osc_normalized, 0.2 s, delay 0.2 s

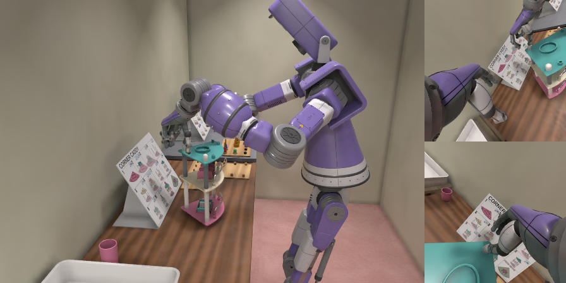R 536 43 1096, 0 2 -100, 96 27 1, 32, tips 13 23 124, 24 69 125, 6 70 125, -10 40 65. L 473 316 1172, 0 0 -100, -83 56 0, 76, tips 15 -1 124, 24 -92 125, 7 -92 125, -10 -41 66. Base. Camera 202 1408 1566, 14 -94 -32, -99 -14 -1

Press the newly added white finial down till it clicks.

[0.002, 0.003, 0.039, 0.000, 0.000, 0.000, 0.40, 0.007, 0.005, 0.004, 0.000, 0.000, 0.000, 0.000, 0.000, 0.000, 0.000, 0.000, 0.000, 0.000, 0.000, 0.000, 0.000, 0.000, 0.000, -0.60, 0.000, 0.000, 0.000, 0.000, 0.000, 0.000, 0.000, 0.000, 0.000, 0.000, 0.000, 0.000, 0.000, 0.000, 0.000]
